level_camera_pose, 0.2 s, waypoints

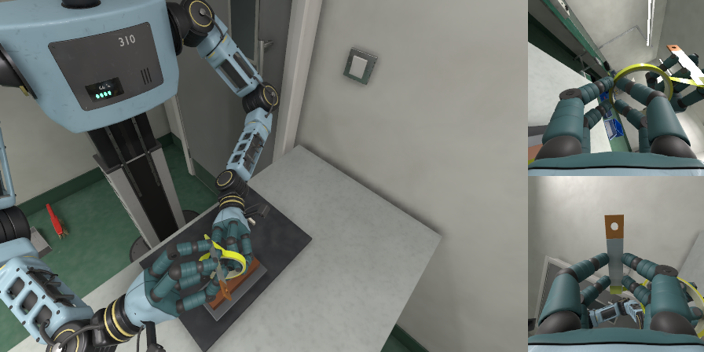R -56 380 161, 82 -36 45, 42 90 -5, 14, tips 19 -15 130, 19 14 129, -19 15 130, -19 -15 130. L -33 495 194, 8 -7 -99, -46 -89 2, 0, tips 18 7 130, 19 -10 130, -19 -12 132, -19 5 130. Base. Camera 730, 5 75 66, 100 -6 0
R486595290582464545542590495014t500500500i500500500m500500500r500500500 L492624299508493401454411502000t500500500i500500500m500500500r500500500 B500500500

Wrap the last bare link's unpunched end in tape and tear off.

R484597290583468546541591490000t500518492i500471483m500470483r500529483 L502619298510489401424435500000t502481490i498533475m498531481r498471479
